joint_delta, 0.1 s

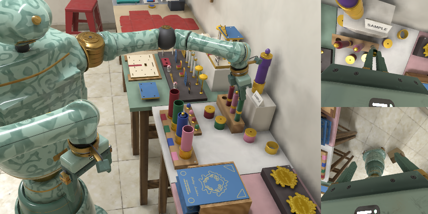R joints 122 29 -100 107 -102 103 -137, 435 -96 284, 0 0 -100, 0 -100 0, 110. L joints 85 73 -73 65 104 -95 -111, 507 646 181, 19 20 -96, 75 -66 1, 11. Torso joints 315. Base. Camera 885 -413 941, -47 63 -61, 78 62 4

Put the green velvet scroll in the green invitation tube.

L544507518518525416535490 B500500500
